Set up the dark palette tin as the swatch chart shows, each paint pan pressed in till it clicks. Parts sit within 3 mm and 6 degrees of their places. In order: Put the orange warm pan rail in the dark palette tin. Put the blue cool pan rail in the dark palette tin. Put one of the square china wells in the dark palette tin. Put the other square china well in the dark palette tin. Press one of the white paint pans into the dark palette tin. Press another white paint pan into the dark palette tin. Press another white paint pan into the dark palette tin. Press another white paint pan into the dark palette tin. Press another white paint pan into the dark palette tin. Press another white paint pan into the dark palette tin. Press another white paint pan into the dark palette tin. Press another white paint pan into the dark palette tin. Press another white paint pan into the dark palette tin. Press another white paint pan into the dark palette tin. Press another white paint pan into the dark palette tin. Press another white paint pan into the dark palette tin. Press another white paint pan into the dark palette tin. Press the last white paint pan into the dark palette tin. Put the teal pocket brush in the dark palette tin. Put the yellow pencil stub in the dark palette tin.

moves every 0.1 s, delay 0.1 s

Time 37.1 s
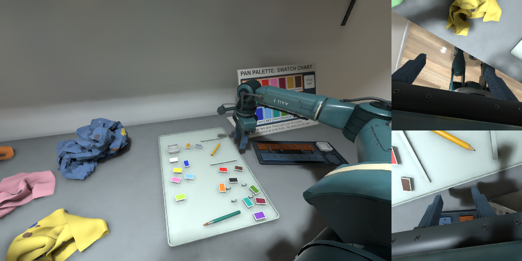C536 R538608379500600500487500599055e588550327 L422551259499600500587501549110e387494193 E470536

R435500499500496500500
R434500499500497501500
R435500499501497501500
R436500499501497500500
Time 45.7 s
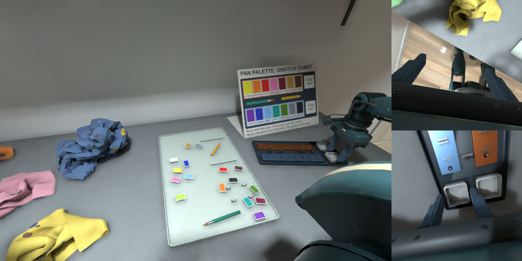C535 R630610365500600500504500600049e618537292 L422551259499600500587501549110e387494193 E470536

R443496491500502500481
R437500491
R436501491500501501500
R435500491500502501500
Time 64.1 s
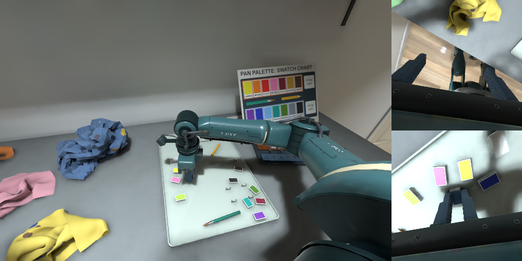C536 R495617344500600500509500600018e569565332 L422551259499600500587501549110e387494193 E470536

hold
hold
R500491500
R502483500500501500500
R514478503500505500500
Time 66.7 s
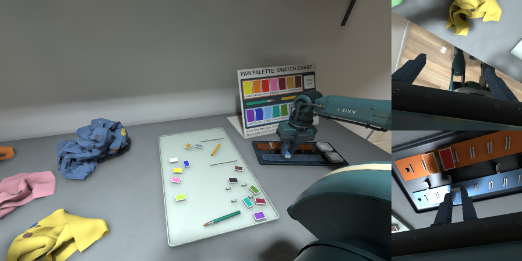C536 R588612367500600500600500495018e615538299 L422551259499600500587501549110e387494193 E470536

R499504500
R500505500
R500505500
R500505500
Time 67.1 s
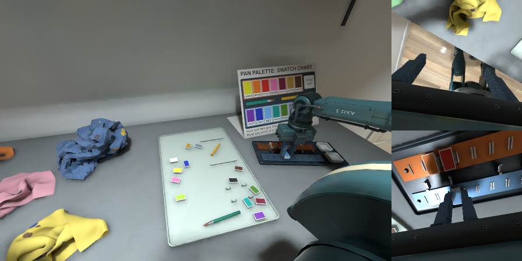C536 R587614367500600500600500496018e614539300 L422551259499600500587501549110e387494193 E470536

R500505500
R500505500
R500505500
R500507499
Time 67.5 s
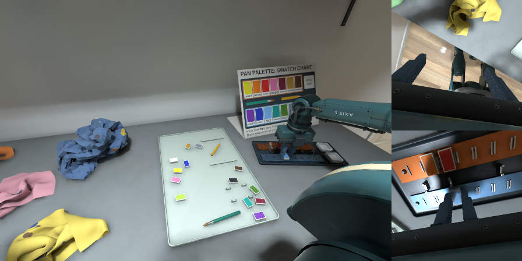C535 R587615367500600500600500495018e614539300 L422551259499600500587501549110e387494193 E470536

R500509499
R500511499
R500501501500500500500
R500500500
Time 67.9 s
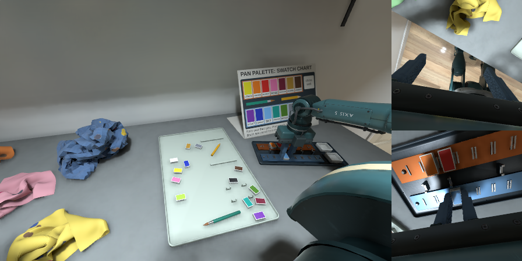C535 R588615367500600500600500495018e615539300 L422552259499600500587501549110e387494193 E470536

hold
hold
hold
hold
R500500500499499500510
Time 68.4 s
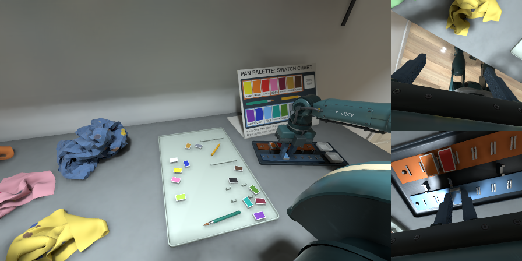C536 R587615367500600500600500495018e614539300 L422551259499600500587501549110e387494193 E470536

R500500499499499500506
R500500500500500500500
R500500500
R500498500
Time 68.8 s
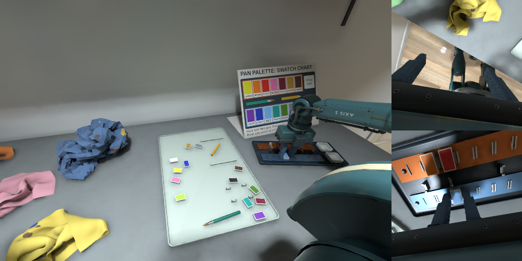C536 R587615367500600500600500496024e614539300 L422551259499600500587501549110e387494193 E470536

R500491500
R496485499
R480484496
R462488493
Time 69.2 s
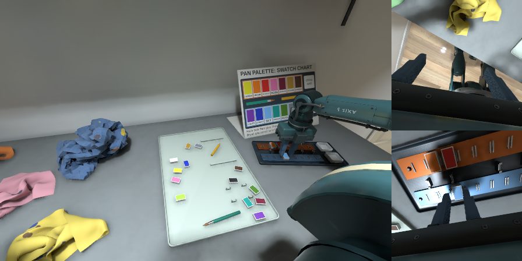C536 R584610366500600500600500496024e615538300 L422551259499600500587501549110e387494193 E470536

R445494490
R436498489500501500517
R433500488
R433501487500501500500
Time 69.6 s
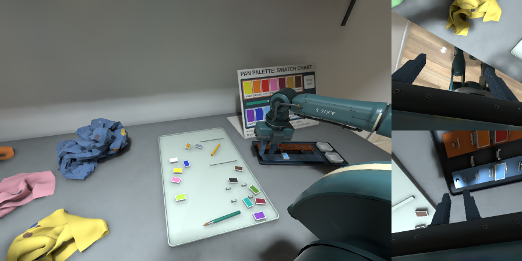C536 R558608362500600500600500495033e610545307 L422551259499600500587501549110e387494193 E470536

R433500487500501500500
R432500488500501500500e464525532
R432500488
R432500487500501500500
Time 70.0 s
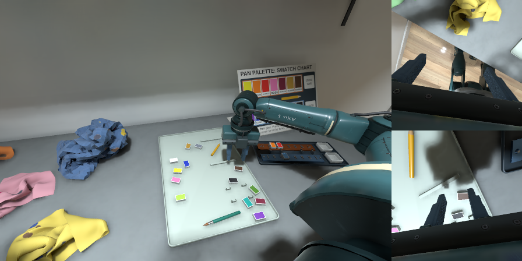C536 R529609357500600500600500493041e595557321 L422551259499600500587501549110e387494193 E470536

R433501487
R433501488
R433500488500501500500
R438500488
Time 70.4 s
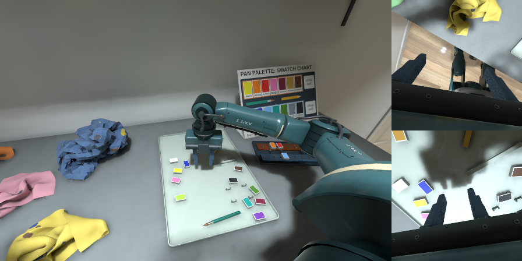C536 R500609352501600500600499492041e571565331 L422552259499600500587501549110e387494193 E470536

R451502490
R467504494501500501500
R484503497
hold
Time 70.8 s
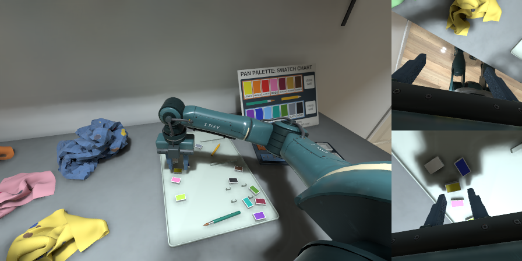C536 R484610349501600500600499492041e557567334 L422552259499600500587501549110e387494193 E470536

R499500500
R500500500
R500502500
R500509500
R500517499
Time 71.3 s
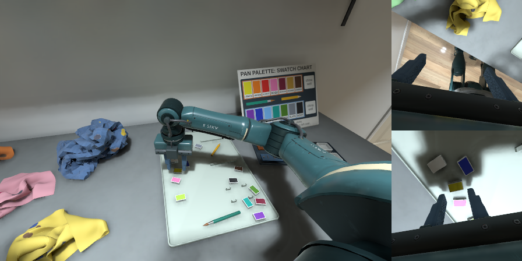C536 R484611349500600500600500492041e557568334 L422552259499600500587501549110e387494193 E470536

R500518499500499500500
R500514500
R500507500
hold
